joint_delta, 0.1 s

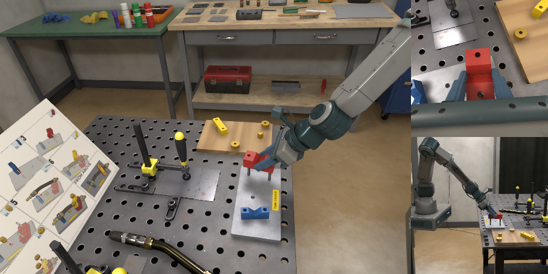R joints 66 39 64 135 49 -26 102, 548 -62 82, 65 4 -75, 7 -100 0, 40. Torso joints 513. Base. Camera 391 491 626, 40 -67 -62, -89 -46 -8

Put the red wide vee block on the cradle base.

R505504506507491492507460 B500500500
